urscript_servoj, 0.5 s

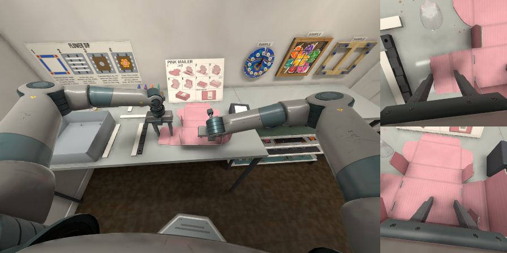R joints 84 23 -110 116 -137 75 -80, 603 -43 819, 50 5 -86, 10 -100 0, 66. L joints 85 41 -103 104 -97 73 -110, 587 211 819, 0 -4 -100, 11 -99 4, 67. Torso joints 691. Base. Camera 132 10 1415, 66 7 -74, 11 -99 0
servoj([1.4713, 0.3928, -1.9283, 2.0164, -2.3870, 1.3108, -1.3964]) # right
rq_move(124) # right
servoj([1.4857, 0.7193, -1.7999, 1.8094, -1.6907, 1.2689, -1.9162]) # left
rq_move(121) # left
set_torso([0.691])
set_base([0.000, 0.000, 0.0000])

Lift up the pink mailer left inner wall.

servoj([1.4611, 0.3913, -1.9334, 2.0013, -2.3886, 1.2955, -1.4035]) # right
rq_move(123) # right
servoj([1.4808, 0.7197, -1.7932, 1.8088, -1.6902, 1.2615, -1.9184]) # left
rq_move(123) # left
set_base([0.000, 0.000, -0.0004])
